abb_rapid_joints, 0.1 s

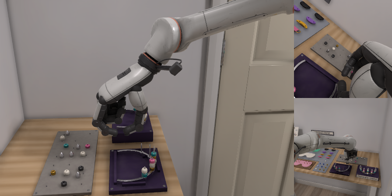R joints 41 5 107 16 46 -59, 542 -314 69, -1 0 -100, 98 -21 -1, 2, tips 25 49 155, 26 85 157, 9 62 105, -14 58 92, -30 56 84. Torso joints 329. Base. Camera 737 351 440, -35 -87 -36, -93 37 1
MoveAbsJ [41.5,4.7,106.5,16.0,45.5,-58.6], vmax, fine, tool0;
g_MoveTo 2.5;
Set_thumb [24.6,49.5,155.0];
Set_index [25.6,84.6,156.9];
Set_middle [9.1,61.9,104.8];
Set_ring [-14.0,58.0,92.2];
Set_little [-30.2,56.1,83.8];
Set_torso [329.5];
Set_base [0.0,0.0,0.0];

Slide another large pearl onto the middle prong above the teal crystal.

MoveAbsJ [42.2,13.0,97.3,15.7,46.0,-58.2], vmax, fine, tool0;
Set_thumb [24.5,49.4,154.5];
Set_index [25.3,83.7,156.8];
Set_middle [9.0,62.2,104.3];
Set_ring [-14.0,57.5,93.4];
Set_little [-30.3,55.1,84.8];
Set_base [0.1,0.0,0.0];
